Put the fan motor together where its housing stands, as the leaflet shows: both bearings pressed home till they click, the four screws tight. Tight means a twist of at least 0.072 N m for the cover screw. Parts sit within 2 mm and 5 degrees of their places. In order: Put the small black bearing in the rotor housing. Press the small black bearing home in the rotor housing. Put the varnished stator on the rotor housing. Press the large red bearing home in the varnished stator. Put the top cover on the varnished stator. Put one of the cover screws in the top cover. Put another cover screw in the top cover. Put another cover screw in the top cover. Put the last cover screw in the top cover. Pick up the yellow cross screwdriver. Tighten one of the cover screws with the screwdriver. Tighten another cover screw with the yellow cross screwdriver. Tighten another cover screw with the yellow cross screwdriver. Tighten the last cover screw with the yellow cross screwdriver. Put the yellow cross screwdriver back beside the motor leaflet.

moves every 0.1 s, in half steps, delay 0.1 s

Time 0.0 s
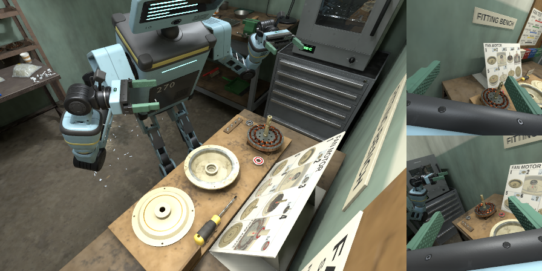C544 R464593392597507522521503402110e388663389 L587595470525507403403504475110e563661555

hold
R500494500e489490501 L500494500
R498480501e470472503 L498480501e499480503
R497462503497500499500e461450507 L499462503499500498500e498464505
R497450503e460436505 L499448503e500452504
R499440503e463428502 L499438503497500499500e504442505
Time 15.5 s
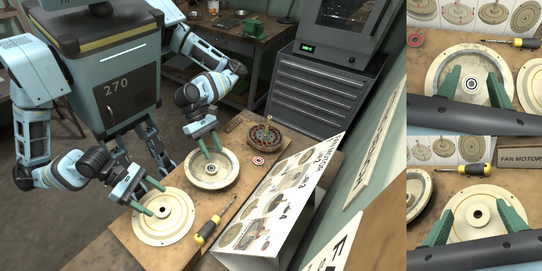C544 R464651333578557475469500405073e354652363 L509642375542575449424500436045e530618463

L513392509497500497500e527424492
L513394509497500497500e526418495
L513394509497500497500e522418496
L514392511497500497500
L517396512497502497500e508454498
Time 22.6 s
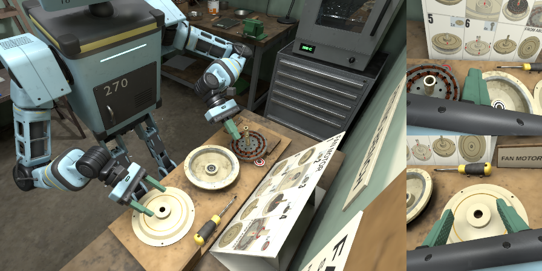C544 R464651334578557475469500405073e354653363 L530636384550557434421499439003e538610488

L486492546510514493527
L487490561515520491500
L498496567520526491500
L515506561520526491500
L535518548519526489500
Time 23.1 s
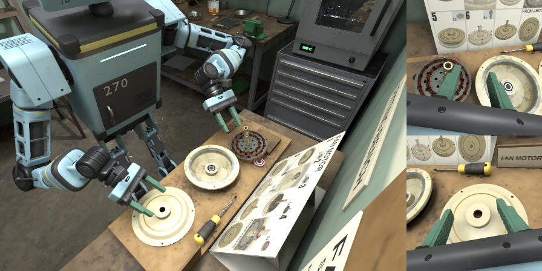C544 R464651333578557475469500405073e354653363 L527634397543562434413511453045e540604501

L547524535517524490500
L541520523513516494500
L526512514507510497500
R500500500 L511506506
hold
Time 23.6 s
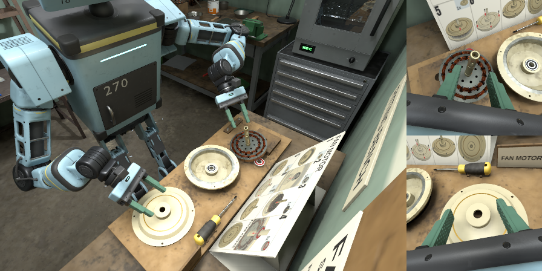C544 R464651333578557475469500405073e354653363 L536638405536568436407523471045e538597515

hold
hold
hold
L504508494e503496492
L508516485502500499500
L516526473
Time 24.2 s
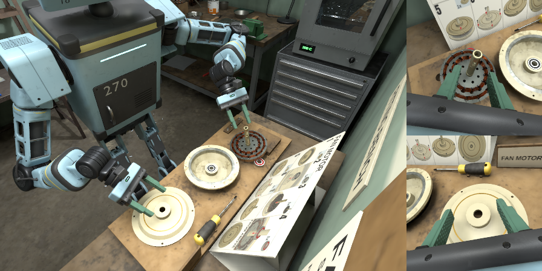C544 R464651334578557475469500405073e354653363 L537640405536568436407523472045e538597514

L522536468
L521536468
L518530472
L512522479499500498500
L508516483
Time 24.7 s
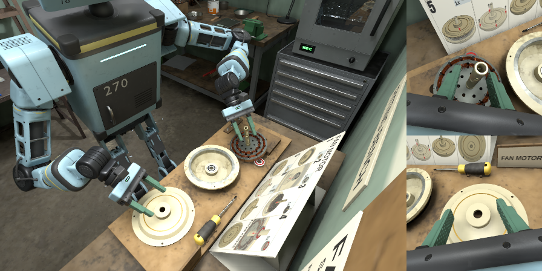C544 R464651334578557475469500405073e354653363 L542648397536568437407524472045e539601507

L505508491
hold
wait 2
L500500500500500500460
L500500500500500500460
L500500500500500500460
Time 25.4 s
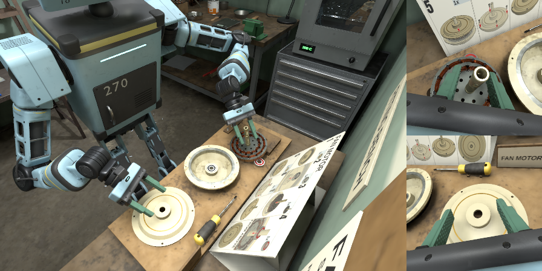C544 R464651334578557475469500405073e354653363 L543650395537568436407524472041e539602505

hold
hold
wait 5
L501498502498500501500
L503496501497500503500
L503492503498500505500
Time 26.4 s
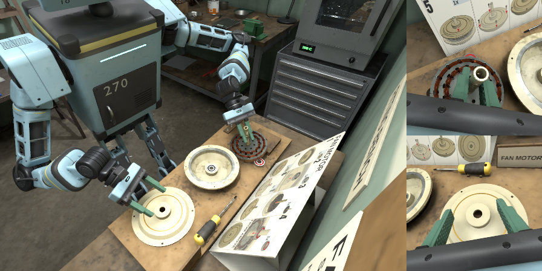C544 R464651333578557475469500405073e354653363 L543650395536568436407524472017e539602505

L503488503496500506500
L503486503494500507500
L503482503493500508500
L503478503493500508500
L503476503493500510500
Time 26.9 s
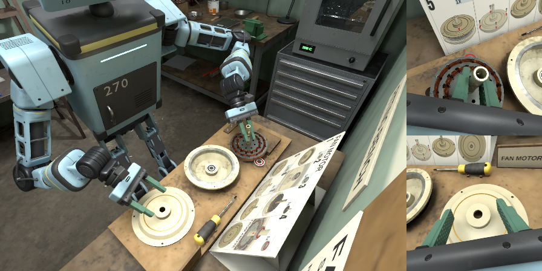C544 R465651333578557475469500405073e354653363 L544649396531568434405515471017e539601508

L503474503493500510500
L503468505495500509500
L503468507495500509500
L503470505494500507500
L502476504494500507500
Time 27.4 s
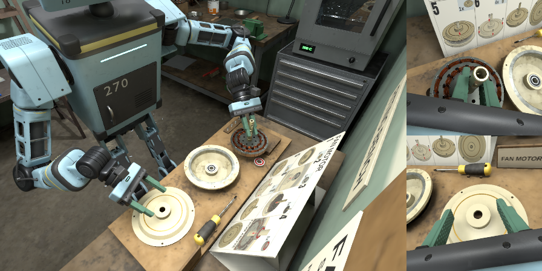C544 R464651333578557475469500405073e354653363 L545644397524568430404504471017e539598511

L501472502
L501470502497498503500
L496468502
L487468495e504488494
L476468487499500498500e507492481
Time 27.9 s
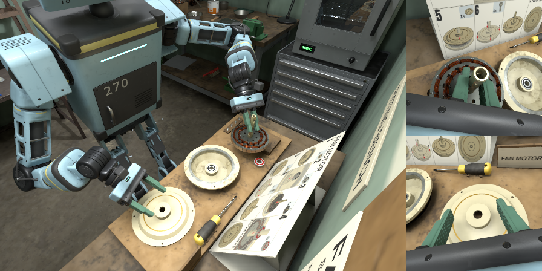C544 R465651333578557475469500405073e354653363 L546638397522567429405500470017e539596513

L460474476e508502470
L451482470497498499500e506512460
L443488467e504514452
L440494466500498500500e505516445
L440494466500498500500e504518441
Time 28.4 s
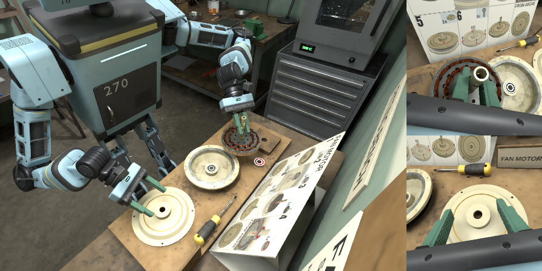C544 R464651333578557475469500405073e354653363 L534635389524567429405501469017e541598504

L441490463498498501500e500518438
L441490463e497516437
L439492464e494516434
L442492465498498501500e491514434
L442490465e489512433
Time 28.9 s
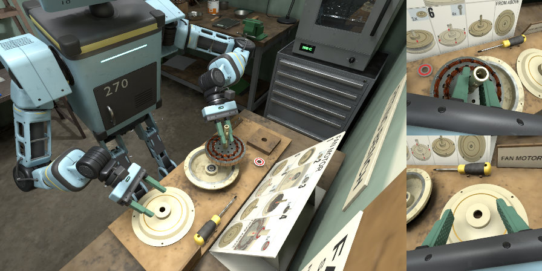C544 R464651333578557475469500405073e354653363 L519635378525567430406500467017e541603487

L448498469500498500500e487514440
L459508477e487516453
L472518487e487518473
L485522496e490516489
L494516501e495508498
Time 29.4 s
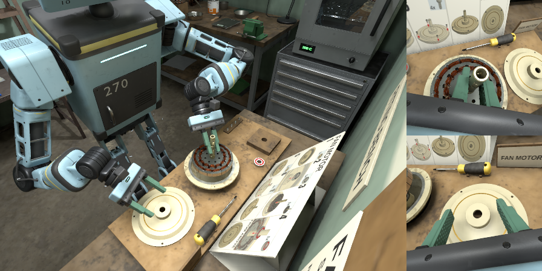C544 R464651333578557475469500405073e354653363 L508639371526567430406500465017e538608473

L497510503e498504501
L497500503
hold
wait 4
L497490503
L497488503
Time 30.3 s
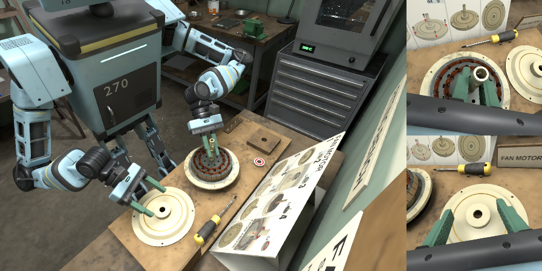C544 R464651333578557475469500405073e354653363 L508642371526567430406500465017e537610473

hold
hold
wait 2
L498496501
L497502499
L497504499
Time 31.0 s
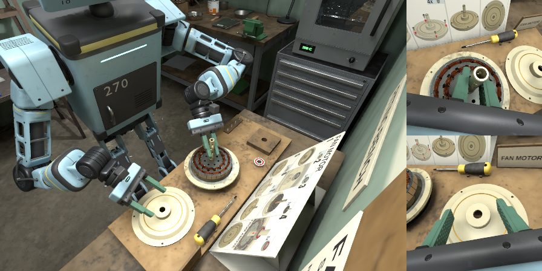C544 R464651333578557475469500405073e354653363 L508642371526567430406500465017e537610473

L496502502
L497500503
L497502503
L499504503500498500500
L497504503
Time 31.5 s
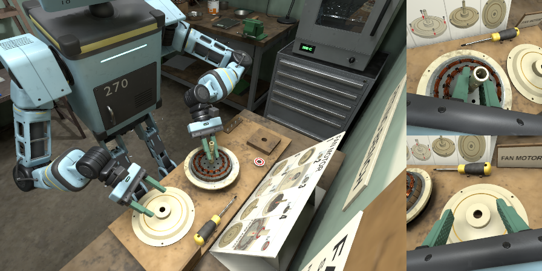C544 R464651333578557475469500405073e354653363 L508645370526567430406500465017e536612473

L497504503
L497502503
L497504503e501498502
L499500503e501498502
L499500503e501500502
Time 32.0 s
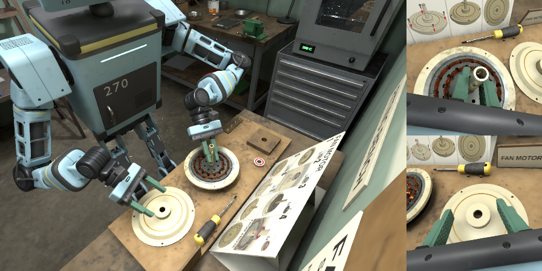C544 R464651333578557475469500405073e354653363 L508648370526567431406500465017e535613473

Le501500502
hold
hold
L499492503
hold
hold
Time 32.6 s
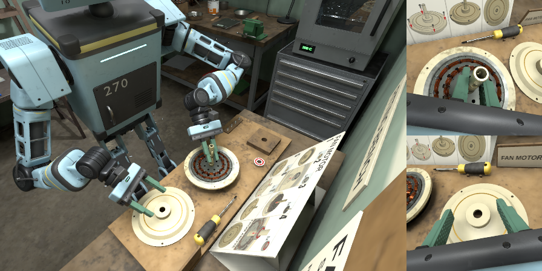C544 R464651333578557475469500405073e354653363 L508648370526567431406500465017e535613473

hold
L497492503
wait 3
L498500501500500500540
L500500500500500500540
L499500503501500502540
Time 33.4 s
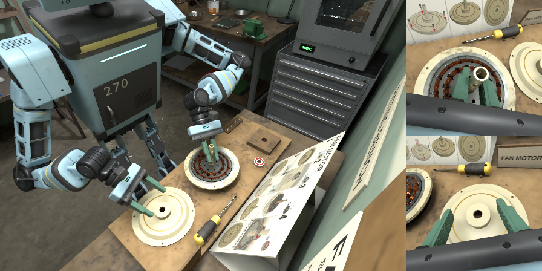C544 R464651333578557475469500405073e354653363 L508648370527567430406500465019e535613473

L501504502503500501526
hold
L500502500500500500500
L499498503
L498492510
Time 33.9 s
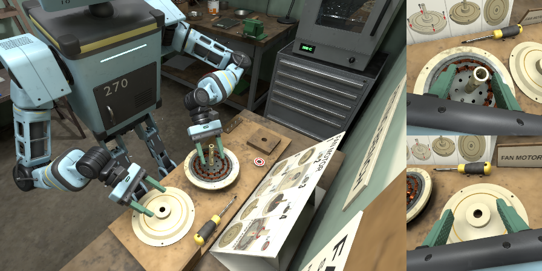C544 R464651334578557475469500405073e354653363 L508648370526567431406500465060e535613473

L495480518
L493454528
L493426532
L499404527e520448504
L507394515500498500500e519438493
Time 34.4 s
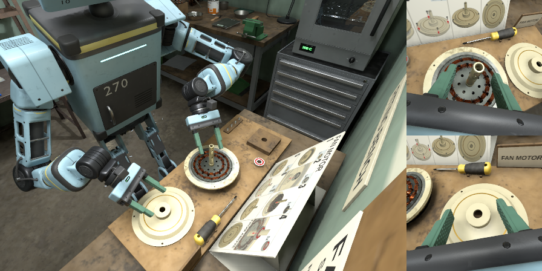C544 R464651334578557475469500405073e354653363 L507639376526567430406500465060e537610476

L511390506e516436488
L514390502499498498500e514436487
L514390502499498498500e511436486
L517388503e508436490
L526392503500496500500e507438497
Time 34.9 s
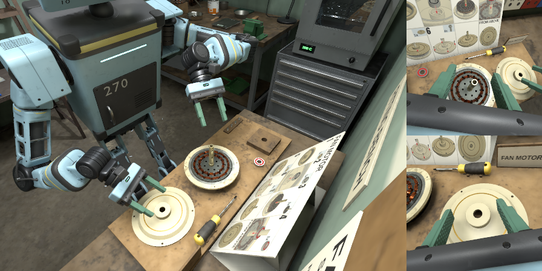C544 R464651334578557475469500405073e354653363 L509609378528566430407500463060e542593474

L540398506
L564420510
L587446517499498498500
L601476519497496499500
L603506518
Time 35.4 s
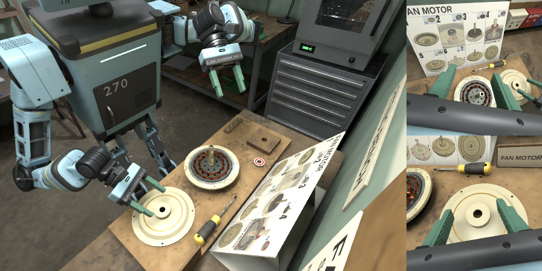C544 R464651333578557475469500405073e354653363 L523586381529566431408500461060e544581479

L591544515500498500500
L572572513499496498500
L545594508497496499500e494542545
L525606506e493542536
L512608503e491546528
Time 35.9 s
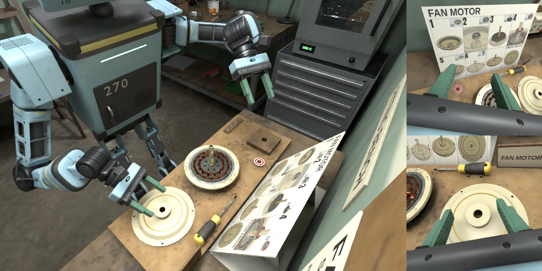C544 R464651334578557475469500405073e354653363 L545599385531565431409500459060e544589494

L510612502500498500500e490548520
L510608502e488546517
L510610502498498501500e487546515
L510612502498498501500e485546511
L510608502497496499500e484546508
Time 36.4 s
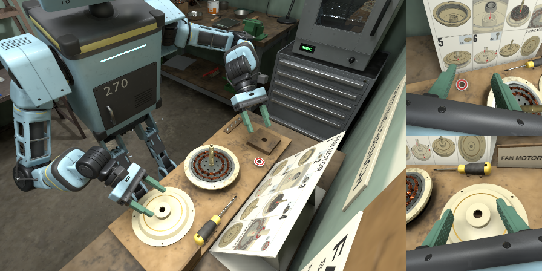C544 R464651333578557475469500405073e354653363 L548629386532565431410500457060e541601500

L507600501e484542503
L507588501
L505564502
L503538501
L502518499
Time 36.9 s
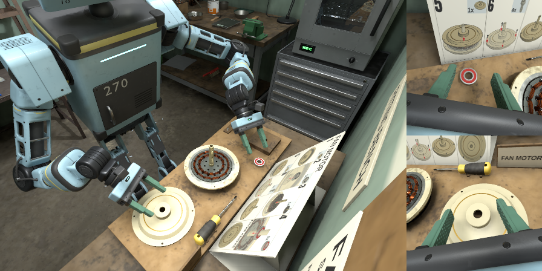C544 R464651333578557475469500405073e354653363 L550654386534564431410500456060e537612501

hold
hold
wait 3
L503500501
hold
hold
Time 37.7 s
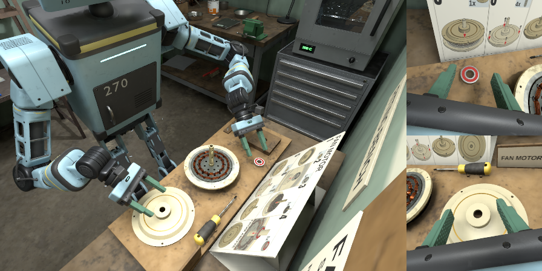C544 R464651334578557475469500405073e354653363 L551656386534564431410500456060e536613501

L501500497
L504508494
L509518487
L514532483
L513540481
L508538490
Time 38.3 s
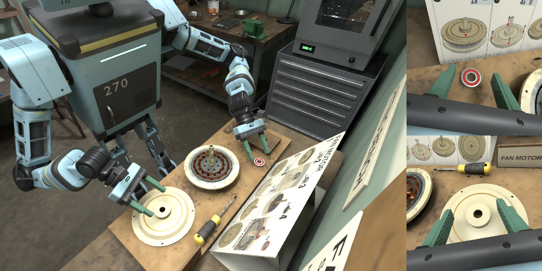C544 R464651334578557475469500405073e354653363 L553660384534564431410500456060e536615498

L503528497
L503516501
hold
hold
hold
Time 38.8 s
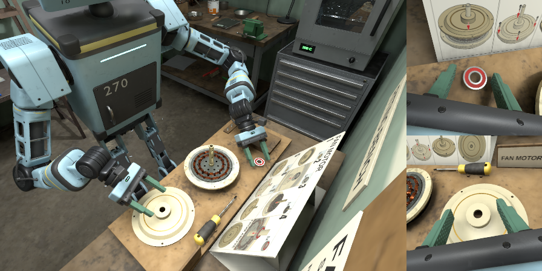C544 R464651334578557475469500405073e354653363 L554667382534564431410500456060e534618496

L497500499500498500460
L497500499500500500460
L500500500500500500460
L503498501500500500460
L500498500500500500490
L500500500500500500490
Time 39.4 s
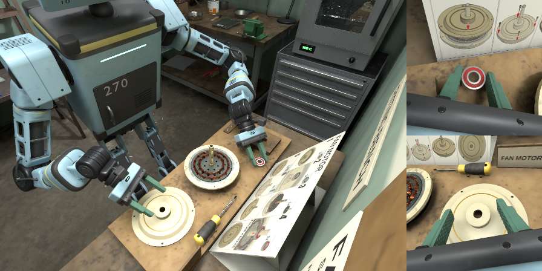C544 R464651333578557475469500405073e354653363 L554667382534564431411500455039e534618496

L500494500500500500490
L500482500e509486500
L499458498e513476500
L496434500500498500500e514470502
L491412500
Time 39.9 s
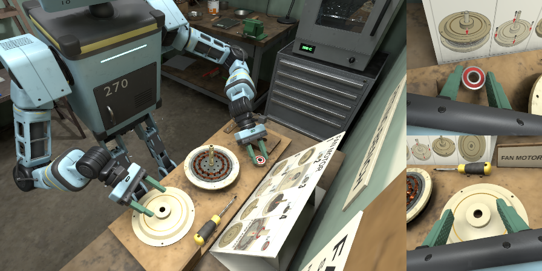C544 R464651334578557475469500405073e354653363 L554662382534564431411500455039e536616496

L484402499500496500500
L479398497502494499500
L475398494502494499500e516462482
L463404491500496500500e514464474
L442418489500494500500e508476461
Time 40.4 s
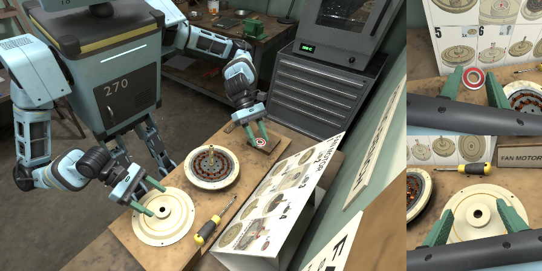C544 R464651334578557475469500405073e354653363 L549636382537564433412500452039e540606495

L423440485501494502500
L407464481500494500500
L399486481500494500500
L396498480
L401508482500496500500e479518422
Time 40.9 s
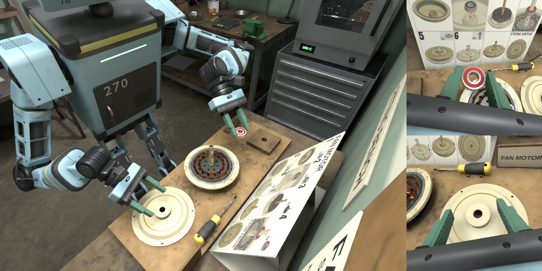C544 R464651333578557475469500405073e354653363 L528622377540564435415500447039e540605480

L413518483500496500500e475518428
L434524486500496500500
L464528493
L486520498
L498510501
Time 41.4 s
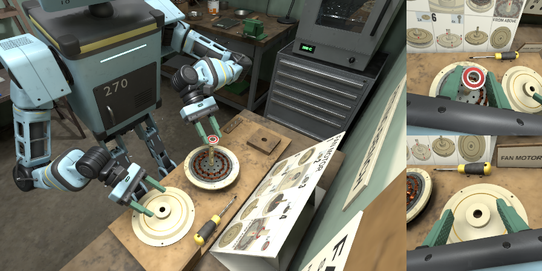C544 R464651333578557475469500405073e354653363 L508627373543564436417500444039e534610464

hold
hold
hold
L499508503
L499518503
L498524501
